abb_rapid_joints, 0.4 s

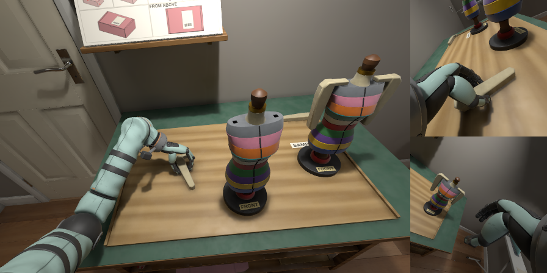R joints 22 110 38 107 135 -103 60, 426 -363 462, 17 0 -99, 98 9 16, 46, tips 13 10 104, 17 69 105, 3 68 105. L joints 37 32 4 86 105 -113 9, 531 248 26, -25 -22 -94, -67 75 0, 26, tips 13 -19 104, 18 -57 105, 4 -58 105. Torso joints 177. Base. Head 18 31. Camera 189 27 538, 68 27 -68, 30 -95 -7
T_ROB_R: MoveAbsJ [22.2,109.9,37.7,106.8,134.9,-102.6,60.5], vmax, fine, tool0;
T_ROB_R: g_MoveTo 46.5;
T_ROB_R: Set_thumb [12.6,9.6,104.4];
T_ROB_R: Set_index [17.3,68.9,105.2];
T_ROB_R: Set_middle [3.4,68.5,105.3];
T_ROB_L: MoveAbsJ [37.3,31.7,4.0,85.6,104.7,-113.0,8.7], vmax, fine, tool0;
T_ROB_L: g_MoveTo 25.9;
T_ROB_L: Set_thumb [13.0,-18.7,104.1];
T_ROB_L: Set_index [17.9,-56.7,105.4];
T_ROB_L: Set_middle [3.6,-57.6,105.0];
Set_torso [177.0];
Set_base [0.0,0.0,0.0];
Set_head [18.1,31.5];

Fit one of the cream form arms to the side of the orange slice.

T_ROB_R: Set_thumb [12.7,9.6,104.4];
T_ROB_R: Set_index [17.7,68.7,106.0];
T_ROB_R: Set_middle [3.8,68.4,105.4];
T_ROB_L: g_MoveTo 8.7;
T_ROB_L: Set_thumb [13.4,-30.4,101.4];
T_ROB_L: Set_index [17.6,-47.7,103.0];
T_ROB_L: Set_middle [3.6,-54.2,103.9];
Set_base [0.1,0.1,0.0];
Set_head [18.0,31.5];
